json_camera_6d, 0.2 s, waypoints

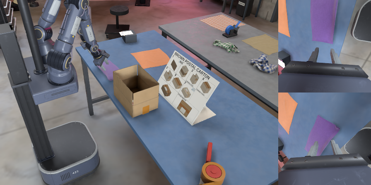R -242 -191 1855, 29 50 81, -34 85 -40, 44. L -348 -313 1986, 31 62 72, -80 57 -16, 40. Base. Camera 1083, 1 -79 -61
{"right": {"position": [-0.242, -0.191, 1.855], "rotation": [0.894, 0.160, -0.418, -0.341, 0.849, -0.403], "gripper": 0.044}, "left": {"position": [-0.348, -0.313, 1.986], "rotation": [0.510, 0.530, -0.678, -0.804, 0.574, -0.155], "gripper": 0.040}, "base": [0.000, 0.000, 0.000]}

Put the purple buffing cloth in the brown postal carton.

{"right": {"position": [-0.240, -0.201, 1.865], "rotation": [0.942, 0.076, -0.326, -0.236, 0.842, -0.485], "gripper": 0.044}, "left": {"position": [-0.346, -0.329, 1.994], "rotation": [0.509, 0.529, -0.679, -0.819, 0.541, -0.193], "gripper": 0.043}, "base": [0.000, 0.000, 0.000]}
